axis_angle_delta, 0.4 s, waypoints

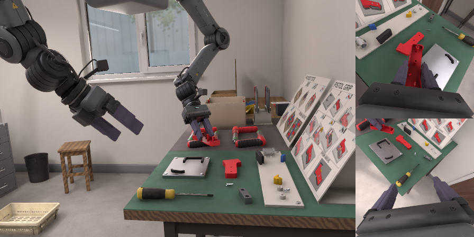R 205 -363 208, 43 56 -71, 90 -34 28, 94. L 228 72 96, 54 -45 -71, -65 -76 -1, 35. Base. Camera 638 -922 350, -46 87 -17, 89 45 -6

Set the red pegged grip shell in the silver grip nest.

right position: 0.0 0.0 0.0
left position: -1.6 -5.1 -0.2; rotation: -0.01 0.00 -1.00 26.3; gripper: 3.0
base: 0.0 0.0 0.0
